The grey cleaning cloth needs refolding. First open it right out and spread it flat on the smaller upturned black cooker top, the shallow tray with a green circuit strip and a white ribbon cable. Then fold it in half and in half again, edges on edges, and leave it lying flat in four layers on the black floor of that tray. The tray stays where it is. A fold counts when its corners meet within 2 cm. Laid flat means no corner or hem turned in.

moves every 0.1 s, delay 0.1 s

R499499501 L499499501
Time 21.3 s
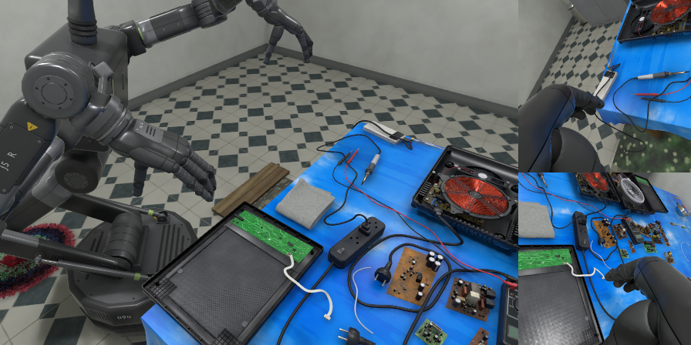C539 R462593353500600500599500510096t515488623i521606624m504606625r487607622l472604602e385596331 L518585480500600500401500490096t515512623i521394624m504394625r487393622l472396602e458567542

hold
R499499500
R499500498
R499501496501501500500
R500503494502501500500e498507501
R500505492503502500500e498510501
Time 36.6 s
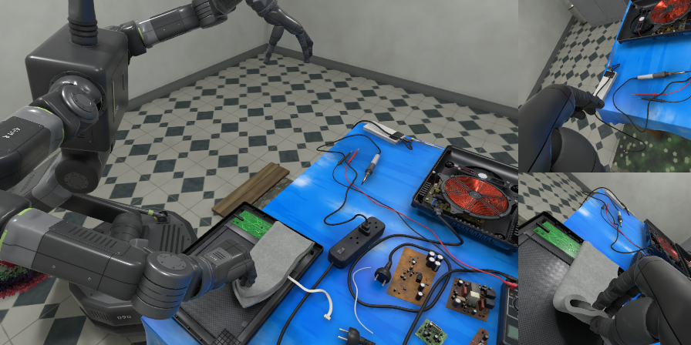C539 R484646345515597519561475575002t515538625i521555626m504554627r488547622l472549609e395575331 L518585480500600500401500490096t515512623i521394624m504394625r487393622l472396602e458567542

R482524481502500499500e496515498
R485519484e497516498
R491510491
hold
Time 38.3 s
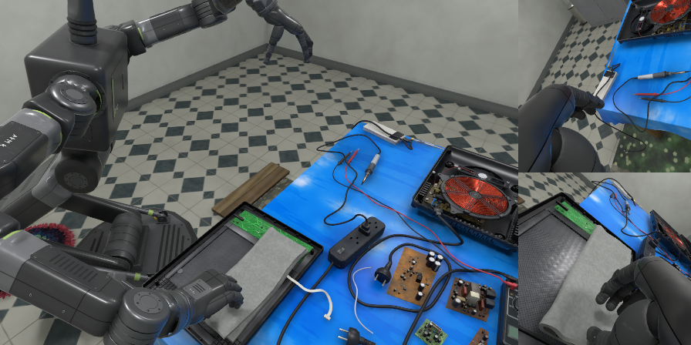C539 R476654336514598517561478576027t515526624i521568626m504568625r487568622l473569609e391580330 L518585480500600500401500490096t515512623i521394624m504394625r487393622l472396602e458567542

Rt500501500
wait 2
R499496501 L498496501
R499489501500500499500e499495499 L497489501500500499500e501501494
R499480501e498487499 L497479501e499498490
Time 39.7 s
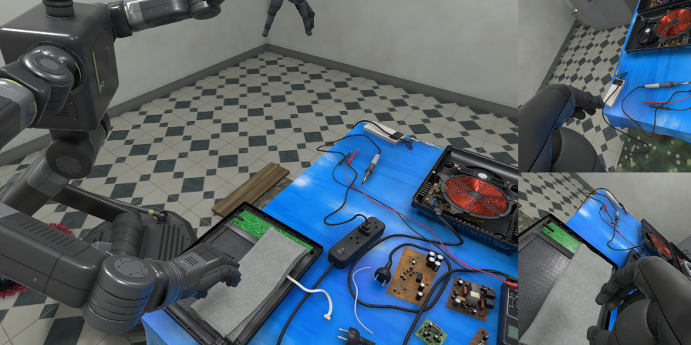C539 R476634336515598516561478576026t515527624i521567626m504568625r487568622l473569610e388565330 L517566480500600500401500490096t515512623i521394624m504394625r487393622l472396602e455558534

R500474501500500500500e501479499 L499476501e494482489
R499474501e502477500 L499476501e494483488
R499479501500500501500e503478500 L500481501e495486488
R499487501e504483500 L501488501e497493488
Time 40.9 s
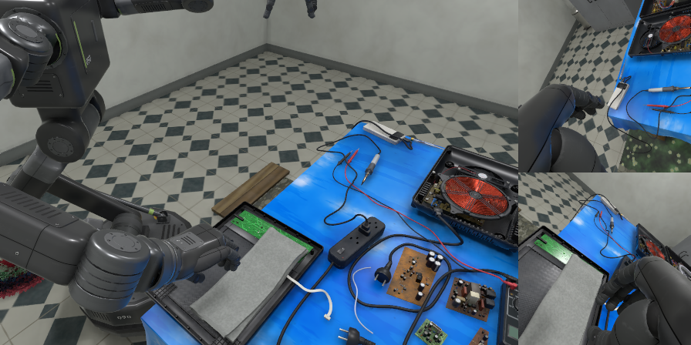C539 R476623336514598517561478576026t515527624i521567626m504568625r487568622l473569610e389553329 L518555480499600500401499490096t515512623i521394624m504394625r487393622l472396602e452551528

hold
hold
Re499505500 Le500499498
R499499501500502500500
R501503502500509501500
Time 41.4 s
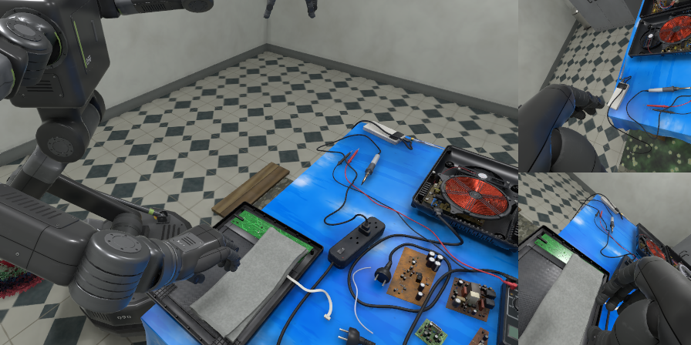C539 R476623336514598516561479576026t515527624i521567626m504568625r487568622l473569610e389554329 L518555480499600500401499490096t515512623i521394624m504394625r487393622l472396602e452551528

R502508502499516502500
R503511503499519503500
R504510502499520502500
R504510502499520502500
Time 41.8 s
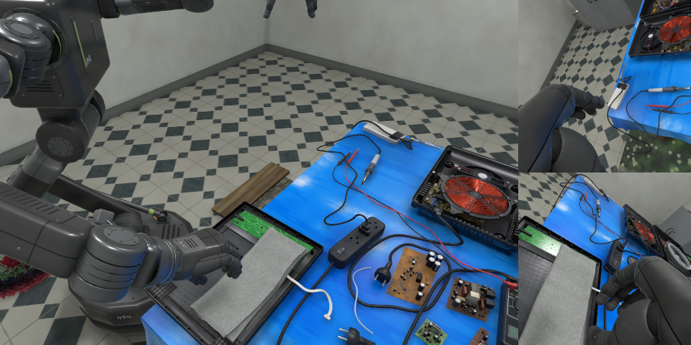C539 R478627336514598513575481563026t515527624i521567626m504568625r487568622l473569610e386553329 L518555480499600500401499490096t515512623i521394624m504394625r487393622l472396602e452551528

R504510502499521502500
R504511502499521502500
R504511502499521502500
R505510502499520502500
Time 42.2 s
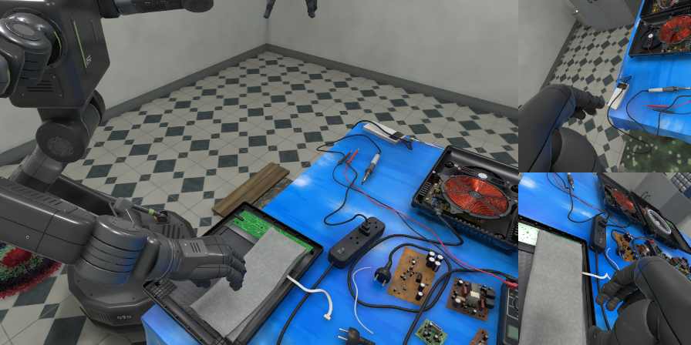C539 R479632336513599508590484540026t515527624i521567626m504568625r487568622l473569610e384551329 L518555480499600500401500490096t515512623i521394624m504394625r487393622l472396602e452551528

R505510502499519502500
R504509503500518502500
R503508503500516502500
R503506503500515502500e506500500
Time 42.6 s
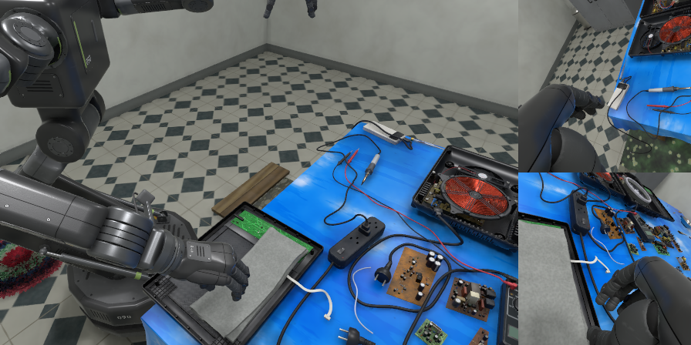C539 R481636337512599505598487517026t515527624i521567626m504568625r487568622l473569610e386550329 L518555480499600500401500490096t515512623i521394624m504394625r487393622l472396602e452551528

R503506503499514501500e505503500
R504505503500513501500e504505500
R503507502500514501500e505508500
R504508502500516502500e506510500
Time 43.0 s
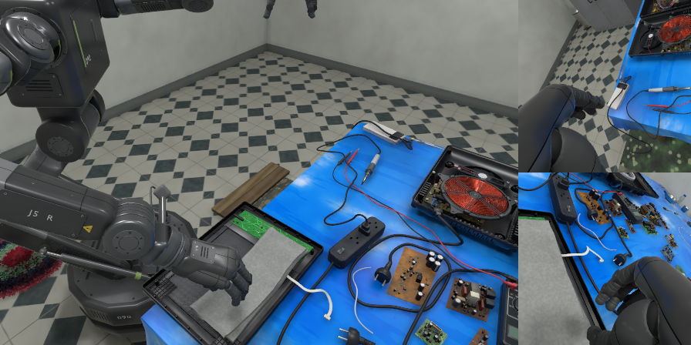C539 R482639337510599503599490500026t515527624i521567626m504568625r487568622l473569610e388550329 L518555480499600500401499490096t515512623i521394624m504394625r487393622l472396602e452551528

R504509502499519502500
R504511501499521502500
R505510502499521502500
R505510501499521502500
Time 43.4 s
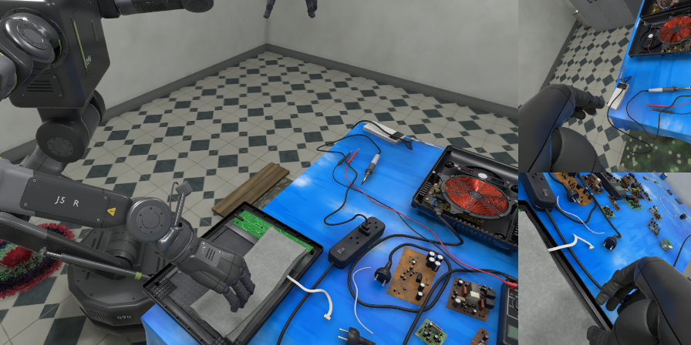C539 R484643338508600500597492476026t515527624i521567626m504568625r487568622l473569610e391554329 L518555480499600500401499490096t515512623i521394624m504394625r487393622l472396602e452551528

R505511502499520502500
R504515502499520502500
R504519502500519502500
R503524502501518503500
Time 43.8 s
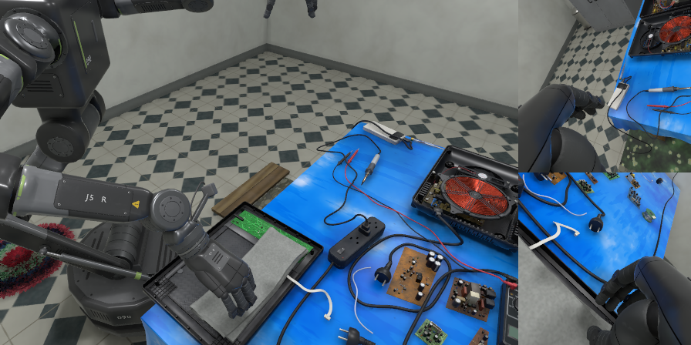C539 R486648338504600498587495452026t515527624i521567626m504568625r487568622l473569610e396561330 L518555480499600500401500490096t515512623i521394624m504394625r487393622l472396602e452551528

R503524502501516503500
R501516502
R500506502500504500500
hold
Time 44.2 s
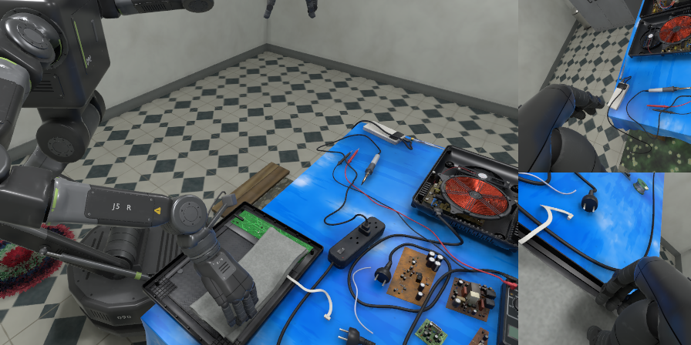C539 R487656338501600498578498437026t515527624i521567626m504568625r487568622l473569610e402569332 L518555480499600500401499490096t515512623i521394624m504394625r487393622l472396602e452551528

hold
R498502502
R498506502 L499499501
R498507502
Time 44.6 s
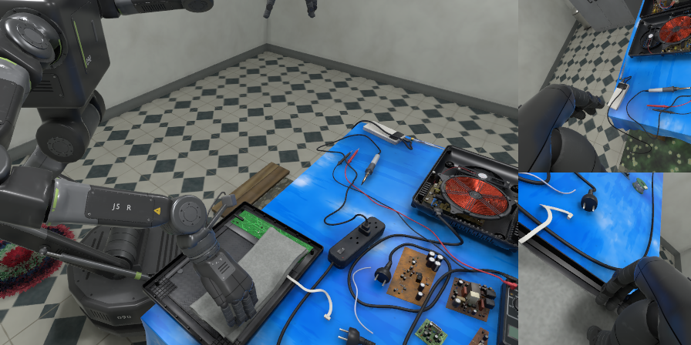C539 R487657339501600498578498437026t515527624i521567626m504568625r487568622l473569610e402569332 L518555480500600500401500490096t515512623i521394624m504394625r487393622l472396602e452551528

R499505501
R499504501
R499504501
hold
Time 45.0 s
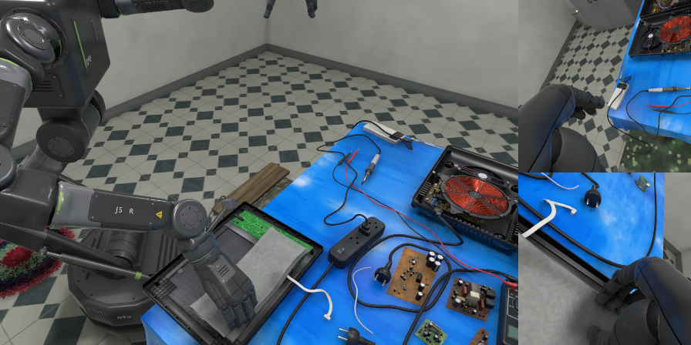C539 R487660339501600498578498437026t515527624i521567626m504568625r487568622l473569610e402571333 L518555480499600500401499490096t515512623i521394624m504394625r487393622l472396602e452551528

hold
hold
Rt500502500i500496500m500497500r500497500l500497500
R500499502t500504500i500494500m500495500r500495500l500495500
R500498502i500494500m500495500r500495500l500495500
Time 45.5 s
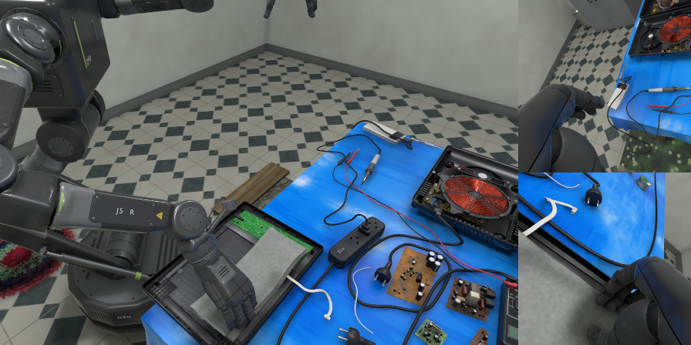C539 R487660339501600498578498437023t515527624i521565626m504566625r488567622l473568610e402571333 L518555480499600500401500490096t515512623i521394624m504394625r487393622l472396602e452551528

R500497501t500504500i500493499m500495500r500494500l500494500
R499496500t500504500i500493499m500495500r500494500l500494500
R499495500t500504500i500494500m500495500r500494500l500494500
R499495501t500504500i500496500m500495500r500494500l500494500
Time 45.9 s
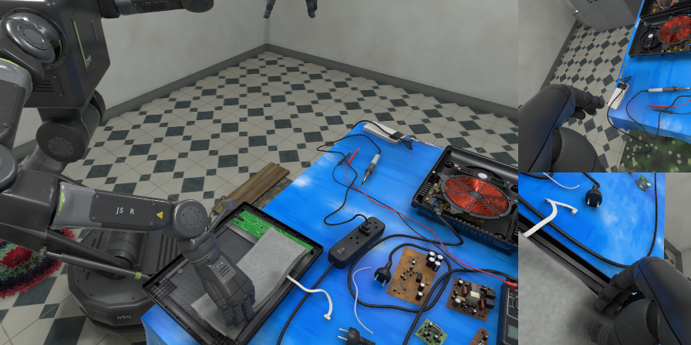C539 R487660339501600498578498437011t515532624i521557625m504560625r487559622l472560610e402571333 L518555480499600500401499490096t515512623i521394624m504394625r487393622l472396602e452551528

R499495501t500504500i500495500m500495500r500494500l500494500
R499496501t500504500i500495500m500495500r500494500l500494500
R499496500t500504500i500495500m500495500r500494500l500494499
R500496501t500504500i500494499m500495500r500494500l500495499
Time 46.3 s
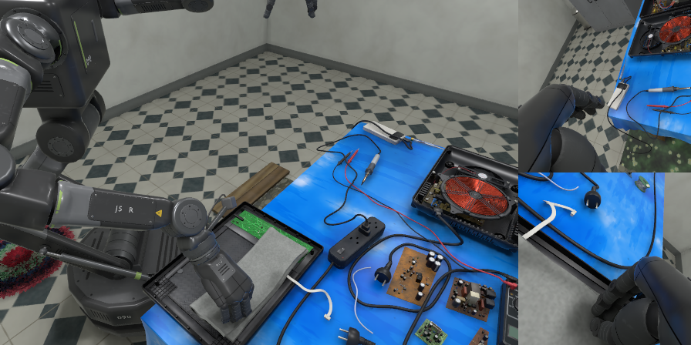C539 R487659339501600498578498437001t515537624i521552626m504554626r487552622l472553610e402571333 L518555480499600500401500490096t515512623i521394624m504394625r487393622l472396602e452551528

R499496501t499505500i500499500m500497500r500500499l500499500
R499494501t500505500l500502500
R499491500t500505498i500498499m500499499
R499484500t501508497i499495498m500498499
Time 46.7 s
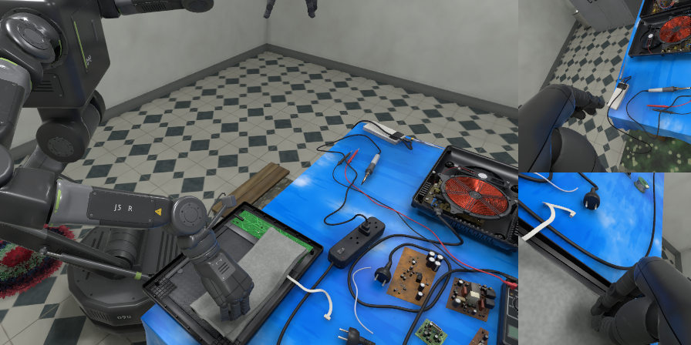C539 R487658339501600498578498437000t515540625i521551626m504550626r487550621l472551609e402570333 L518555480499600500401499490096t515512623i521394624m504394625r487393622l472396602e452551528

R499481501t500503499i500498499m500500499
R499485501t501505499i500499500
Rm500500499
Rm500499500
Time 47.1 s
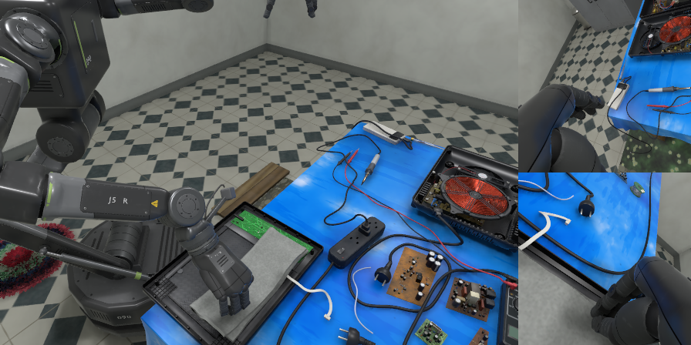C539 R487652339502600498578498437000t514540625i521549625m504550625r487551621l472552609e401567332 L518555480499600500401500490096t515512623i521394624m504394625r487393622l472396602e452551528

Rm500499500
hold
R499498501t501503499i500498499
hold
Ri500499499
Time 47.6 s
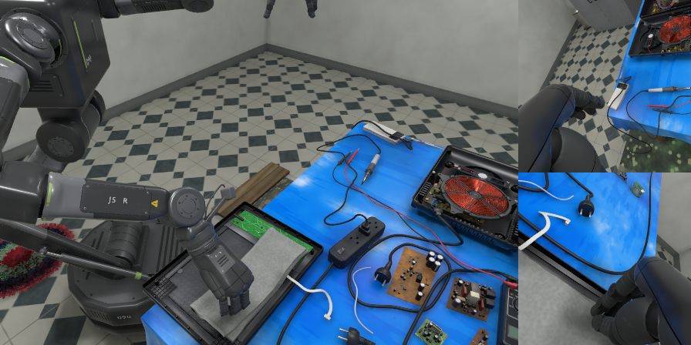C539 R487652339501600498578498437000t515540625i521550625m504550625r487551621l472552609e401567332 L518555480499600500401499490096t515512623i521394624m504394625r487393622l472396602e452551528

Rt500503499
Ri500501500
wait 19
Rt501503498
Ri500502500
Rt501504498i500501500
R499500501t500503499i500502500m500501500r500501501l500501500
R499503501501500500500t500498500i501509502m500507501r500506501l499506501
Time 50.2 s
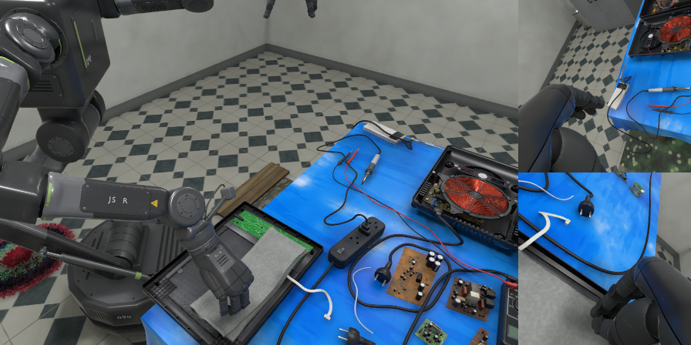C539 R487652339501600498578498437000t514539624i521548625m504549625r487551621l472552609e400567332 L518555480499600500401500490096t515512623i521394624m504394625r487393622l472396602e452551528

R499506501t500490500i501516501m500512500r500508500l500513501
R498507501t500487500i501517501m500516500r500512500l501514500
R498507501i500514499m500512500r500508499l501510499
R498507501t501494500r500509500l501506499
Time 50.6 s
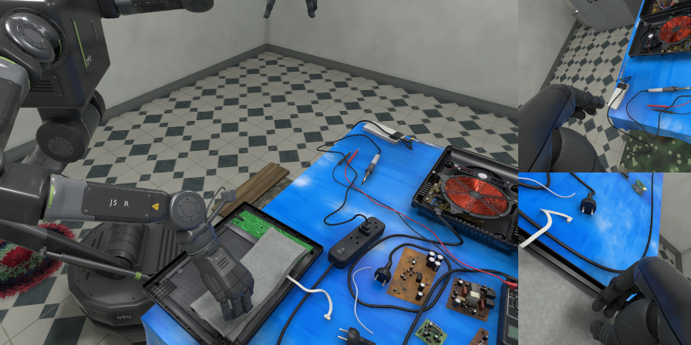C539 R487654339501600499578499437014t514531624i522560626m504560625r487559622l472564610e401568332 L518555480499600500401500490096t515512623i521394624m504394625r487393622l472396602e452551528

R498508501l500503500
R498508501
R498507501t500501500i499499499
R499505501
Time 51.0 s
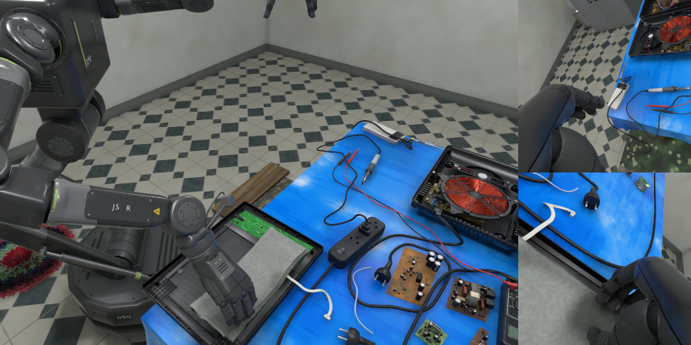C539 R486658340501600500578499437027t515526624i522568626m504567625r487568622l472570609e401570333 L518555480499600500401500490096t515512623i521394624m504394625r487393622l472396602e452551528

R499503501i500499500
R499503501
R499502501t500499500i500501500r500499500
Rt500504500i500498500m500499500r500494500l500495500
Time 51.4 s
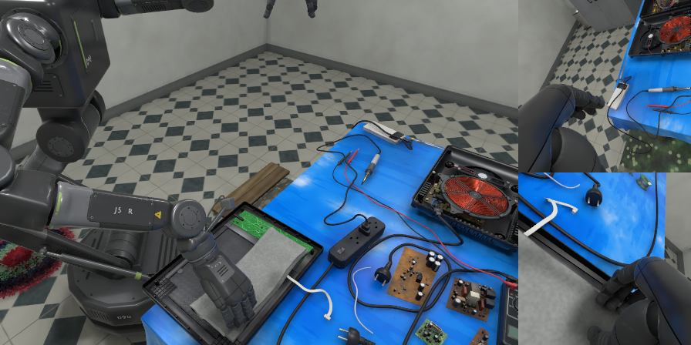C539 R486660340501600499578499437026t515527624i521567625m504567625r487568622l472570609e402571333 L518555480499600500401500490096t515512623i521394624m504394625r487393622l472396602e452551528

Rt501506499i500497499
hold
Rm500498500r500498500l500497500
Rt500500501m500499500
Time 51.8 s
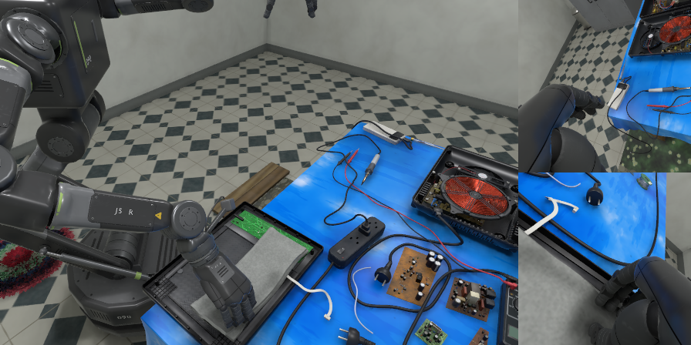C539 R486661340501600499578499437020t515531623i521565625m504566625r487562622l472565609e402571333 L518555480499600500401500490096t515512623i521394624m504394625r487393622l472396602e452551528

Rt500501500m500499500
R500500501t500507498i500496499m500498499r500499500
Rt501514496i499493499m500495499r500498500l500499500
hold
R499498501i500495499l500498500
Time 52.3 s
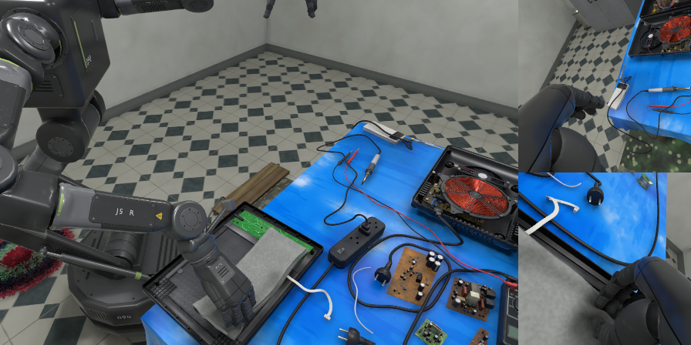C539 R487661340501600499578499437007t516540621i521560624m504562624r487560622l472563609e402571333 L518555480499600500401500490096t515512623i521394624m504394625r487393622l472396602e452551528

R499497501t500505499i500495499m500497500r500498500l500497500
R499496501t500505499r500498500
R499495501t500505498m500497499r500498500
R499495501t500506498i500494498m500497499r500497500l500498500
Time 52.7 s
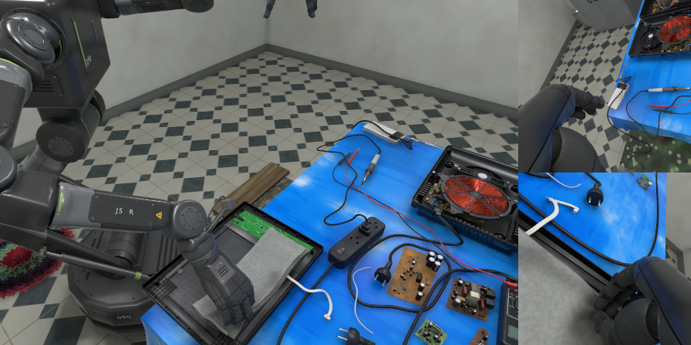C539 R486660340501600499578499437001t516543621i521559624m504559624r487558622l472560609e402571333 L518555480499600500401499490096t515512623i521394624m504394625r487393622l472396602e452551528

R499495501m500497499
Rt501506498
R499496500i500493498m500498500l501499500
R499495500t501506498r500499500
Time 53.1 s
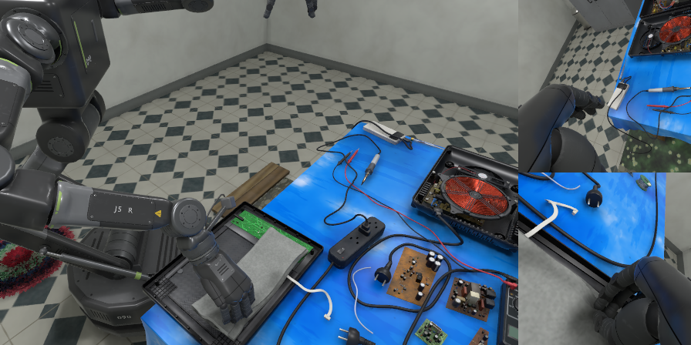C539 R486659340501600499578499437000t516543621i521558624m504557623r487556622l472558609e402571333 L518555480499600500401500490096t515512623i521394624m504394625r487393622l472396602e452551528

R499493500t500507498l500499500
R499490501i499493498m500498500r500499500l500499500
R499484501t500508497r500499500l500498500
R499481501i499492498r500499500
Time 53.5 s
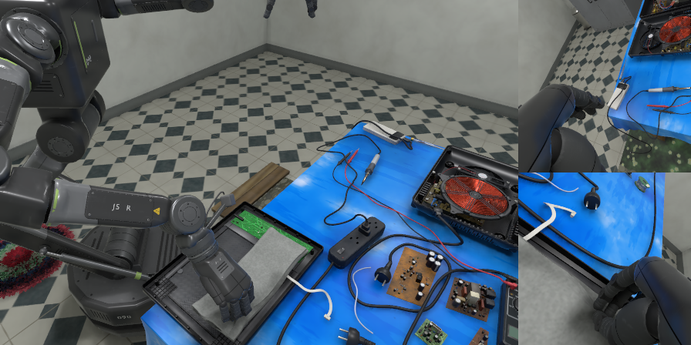C539 R486657340501600499578499437000t516543622i521558625m504556624r487555622l472557609e401570332 L518555480499600500401499490096t515512623i521394624m504394625r487393622l472396602e452551528

R500485501t501508497i500491497m500498499r500498500
Rl500499500
Rt501509497m500497499
hold
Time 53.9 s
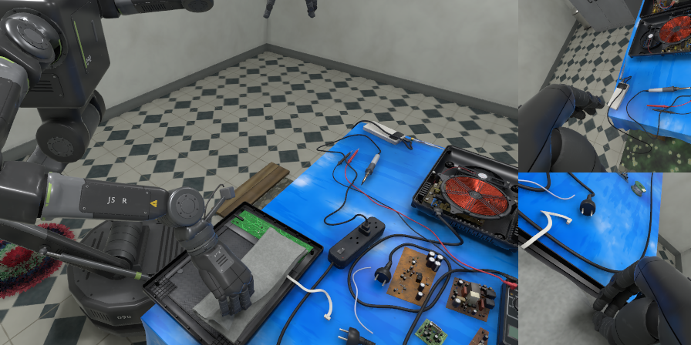C539 R487653340501600499578499437000t516543622i521558625m504555624r487553622l472555609e400567332 L518555480499600500401500490096t515512623i521394624m504394625r487393622l472396602e452551528

hold
R490487508499498498500i499491497l500499500
R481476515497496497500t500509496r500499500
R472472522496495496500
R469478525496495495500
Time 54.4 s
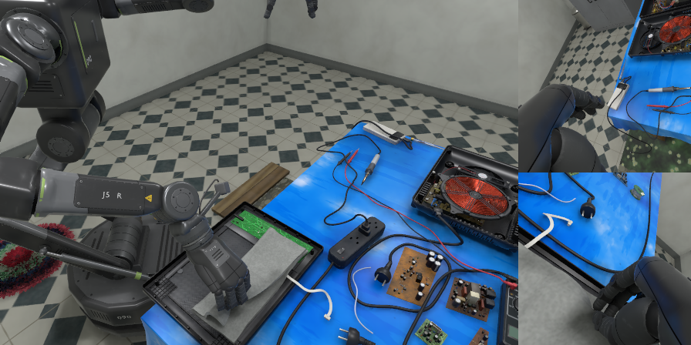C539 R484649342503600498579496439000t516543622i521558625m504555624r487552622l472554609e398564331 L518555480499600500401499490096t515512623i521394624m504394625r487393622l472396602e452551528

R467487526497496495500
R468495526497496495500
R468505526497496496500
R469512526497496496500
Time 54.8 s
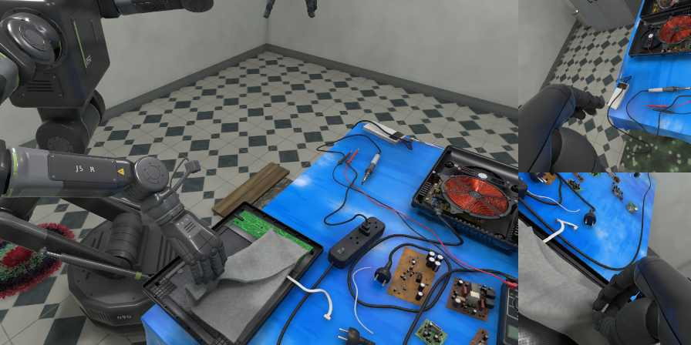C539 R472643351510599493582488444000t516544622i521558625m504555624r487552622l472554609e392556330 L518555480499600500401499490096t515512623i521394624m504394625r487393622l472396602e452551528

R471517523497497496500
R475519520498497496500
R480520516498497497500
R485518512499498498500
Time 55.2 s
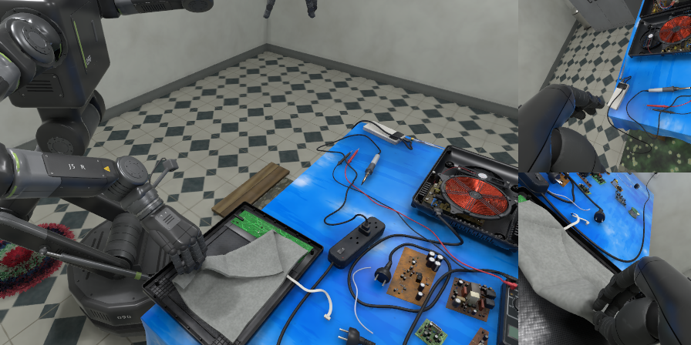C539 R462649359516598490583481448000t516544622i521558625m504555624r487552622l472554609e392558330 L518555480499600500401499490096t515512623i521394624m504394625r487393622l472396602e452551528

R491511508
hold
hold
R499499501
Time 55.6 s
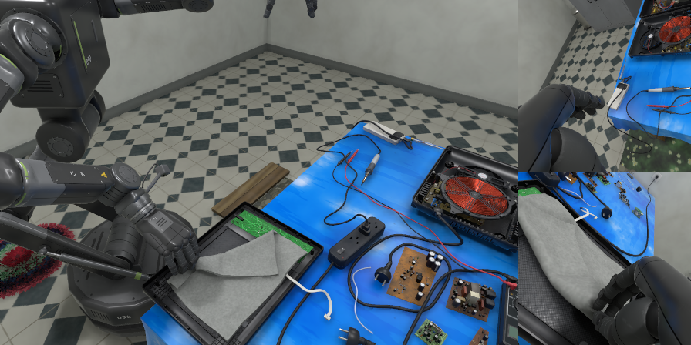C539 R458654363518598490584479449000t516544622i521558625m504555624r487552622l472554609e394562330 L518555480499600500401500490096t515512623i521394624m504394625r487393622l472396602e452551528

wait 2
R499499501t500505498i499494498m501500500r500503500l500503500
R498499502499500500500t499494501i500502499m500507501r500508500l499509500
R497499503t499485502i500508500m500512501r500510500l500510500
R496498504t499483502i500509500m500512501r500513500l500511500
R495498504i500508501l500508500
